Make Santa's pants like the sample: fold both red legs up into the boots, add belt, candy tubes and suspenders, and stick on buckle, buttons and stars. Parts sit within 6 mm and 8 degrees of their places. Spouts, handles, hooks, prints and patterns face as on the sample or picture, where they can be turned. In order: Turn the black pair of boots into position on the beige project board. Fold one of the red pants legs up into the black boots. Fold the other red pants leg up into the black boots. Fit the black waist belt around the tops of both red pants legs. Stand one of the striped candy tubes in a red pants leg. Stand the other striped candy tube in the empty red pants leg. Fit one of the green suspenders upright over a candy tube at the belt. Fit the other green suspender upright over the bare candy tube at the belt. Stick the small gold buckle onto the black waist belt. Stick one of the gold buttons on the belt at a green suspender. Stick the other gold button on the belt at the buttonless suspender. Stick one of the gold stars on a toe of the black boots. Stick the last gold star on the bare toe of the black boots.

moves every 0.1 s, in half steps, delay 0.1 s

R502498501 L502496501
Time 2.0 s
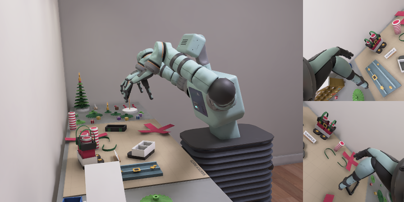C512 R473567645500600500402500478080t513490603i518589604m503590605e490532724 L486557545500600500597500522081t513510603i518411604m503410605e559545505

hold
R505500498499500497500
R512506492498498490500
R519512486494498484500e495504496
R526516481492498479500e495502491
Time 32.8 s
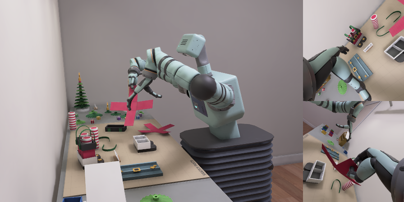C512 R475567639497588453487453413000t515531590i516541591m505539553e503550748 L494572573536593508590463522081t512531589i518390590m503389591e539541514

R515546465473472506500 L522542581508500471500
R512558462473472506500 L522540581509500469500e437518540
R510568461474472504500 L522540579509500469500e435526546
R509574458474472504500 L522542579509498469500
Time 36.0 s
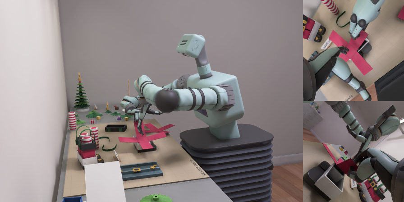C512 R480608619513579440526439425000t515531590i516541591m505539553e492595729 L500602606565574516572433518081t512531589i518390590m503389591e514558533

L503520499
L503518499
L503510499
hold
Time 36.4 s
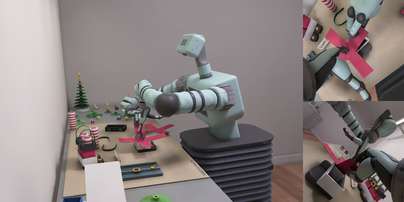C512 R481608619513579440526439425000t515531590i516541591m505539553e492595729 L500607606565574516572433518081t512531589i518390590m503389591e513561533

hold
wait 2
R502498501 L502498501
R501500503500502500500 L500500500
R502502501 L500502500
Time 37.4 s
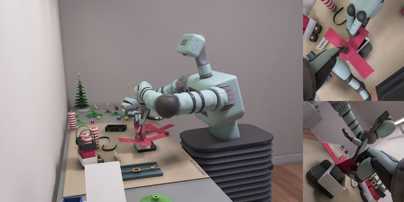C512 R480609619513579440525439425000t515531590i516541591m505539553e492596729 L499608606565575516572433518081t512531589i518390590m504390591e513562533

Lm500499499
hold
R503496499t501510494i501493495 Lm500498499
Rt500504498i500497498
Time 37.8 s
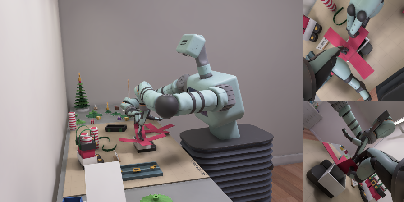C512 R480609619513579440525439425000t515531590i516541591m505539553e492596729 L499608606565575516572433518081t512531589i518390590m504390591e513562533

Rt500499500i500501500
hold
Rt500498500i500502501
Rt500498500i500503501 Lm499498500
Rt500494500i499507500m500500502
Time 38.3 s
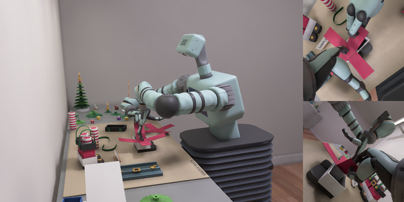C512 R480609619513579440525439425000t515528591i516543592m505538552e492596729 L499608606565575516572433518081t512531589i518390590m504390591e513562533

Rt500493500i499510500m500499505
hold
Rt499498500i499505500m500500505 Lm499497499
R501494503m500500505
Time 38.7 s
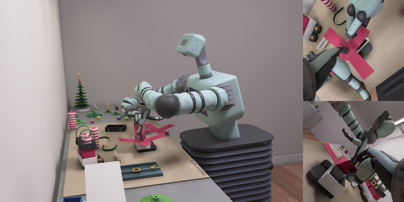C512 R480609619513579440525439425010t515522591i515552592m505537557e492596729 L499608606565575516572433518081t512531589i518390590m503390591e513562533

R499474517
R495454533m500499503
R494444539m500500501e505462528 L503502499
R495448537m500500501 L503504499
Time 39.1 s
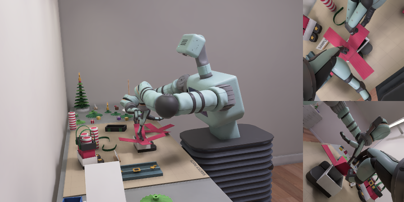C512 R479602624513579440525439425010t514522591i515553592m505537561e493590734 L499608606565575516572433518081t512531589i518390590m503390591e513562533

R497466523t500502500m500500501 L503508499m500497499
Rt501503500 L503510499
Rt501504500 L501512498502500494500m500496499
L501516498503500488500
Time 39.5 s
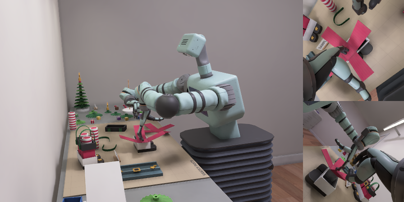C512 R479597628513579440525439425008t515525591i515553592m505537562e494588736 L499609606564575516573434518081t512531589i518390590m503392591e514563533

L502518501504500485500
L502518501504500485500m501494498e498530504
L504520502503500488500m501494498
L504514502502500494500m501496498
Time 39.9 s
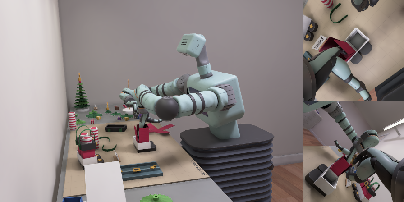C512 R479597628513579440525439425006t515526591i515553592m505537562e494588736 L499612607569570517568429517081t512531589i518390590m503388591e513567534

L504512500502500496500
L503512499m502498499
Lm501500500
L503506499
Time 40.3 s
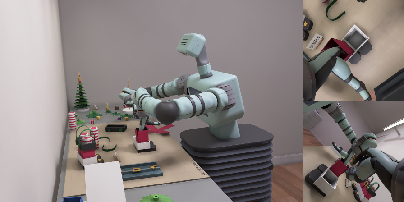C512 R479597628513579440525439425006t515526591i515553592m505537562e494587736 L499615607570570517568428517081t512531589i518390590m503387590e513568534

Lm501500500
Lm502501501
hold
hold
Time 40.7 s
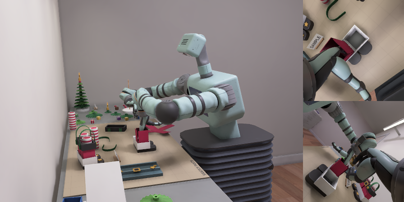C512 R479597628513579440525439425006t515526591i515553592m505537562e494588736 L499615607569570517568429517081t512531589i518390590m504389591e513568534

hold
hold
Lm500498499
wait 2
L503476499m499497499
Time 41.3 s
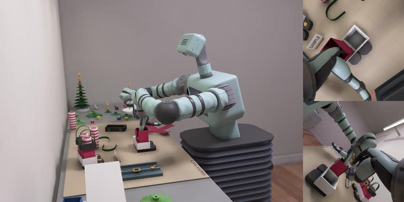C512 R479597628513579440525439425006t515526591i515553592m505537562e494588736 L499615607570569517567428517081t512531589i518390590m504390591e513569534

L503448499
L503426499m499499500
L504414500m500501500e500444504
L502410501e502442505
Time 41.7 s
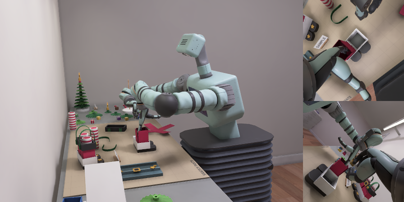C512 R479597628513579440525439425006t515526591i515553592m505537562e494587736 L500599607571569517567427517081t512531589i518390590m503388590e513558534

L502418501e505444504
L503450499e502468505
L503480499
hold
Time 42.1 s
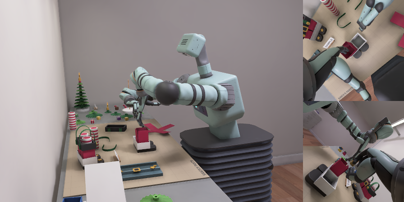C512 R479597628513579440525439425006t515526591i515553592m505537562e494587736 L500590607571568517566427516081t512531589i518390590m504389590e514550535

hold
hold
R503494499
R504482500501500503500e505514489 L504486500e512458503
R504466500e515518480 L504466500499500502500e525408508
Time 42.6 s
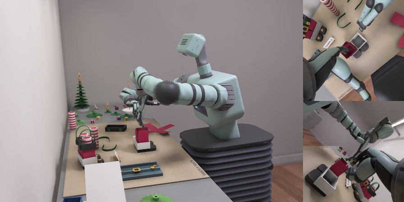C512 R479596628513579440525439425006t515526591i515553592m505537562e494588736 L500590607571568517566427516081t512531589i518390590m504389590e515546535

R506452501499500502500e521506476 L506450501e531394513
R506448501e519492476 L506446501e528404516
R503450499e517486475 L503450499e525416517
R498460499e517484477 L497462497e519432517
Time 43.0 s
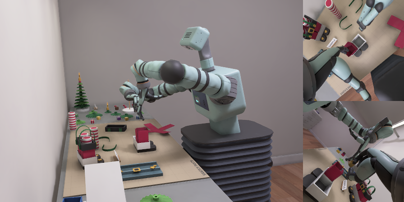C512 R479584628512579440526439425006t515526591i515553592m505537562e499587731 L500578607570569517567428517081t512531589i518390590m504389590e522523538

R496476498501500498500e520486478 L496476498e513448516
R499492497e514500482 L498492499501500498500e504472511
R501500498 Le500492504
L501500498
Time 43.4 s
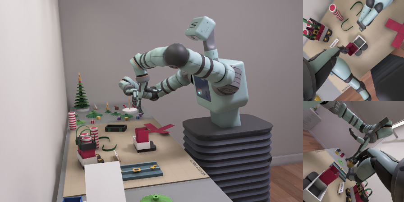C512 R479582628513579440526439425006t515526591i515553592m505537562e502586728 L500575607571568517566427516081t512531589i518390590m504389590e523516540

hold
hold
hold
B497494504
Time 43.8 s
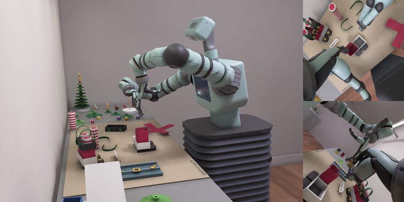C512 R478582628513579440526439425006t515526591i515553592m505537562e502586728 L499575607571568517566427516081t512531589i518390590m504389590e524516540

B492484510
B487472517
B482462523
B478454528
